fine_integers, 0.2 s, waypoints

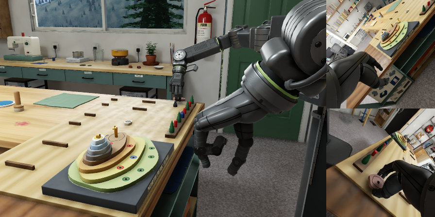R 301 -529 39, 0 0 -100, 44 90 0, 36, tips 12 15 105, 20 63 106, 5 64 105, -8 34 52, -18 34 46. L 508 344 183, 0 0 -100, -73 68 0, 14, tips 12 -21 104, 13 -58 106, 6 -37 62, -8 -34 55, -18 -33 50. Base. Camera 663 649 366, -22 -93 -30, -97 23 1
30112,-52883,3856,7091,30593,17,3593,1208,1510,10453,2025,6301,10575,511,6424,10521,-835,3433,5171,-1831,3371,4615,50818,34356,18266,-12532,28789,-19,1395,1220,-2089,10429,1269,-5831,10571,563,-3656,6198,-805,-3370,5524,-1771,-3274,4980,0,0,0

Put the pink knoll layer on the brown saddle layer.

31232,-51079,8766,7967,30380,18,2105,1243,2050,10399,1957,5990,10519,508,6306,10479,-841,3443,5168,-1808,3371,4599,50801,34378,18270,-12533,28789,-49,1385,1231,-2069,10431,1263,-5832,10568,548,-3638,6144,-811,-3375,5475,-1753,-3275,4989,5,4,-1
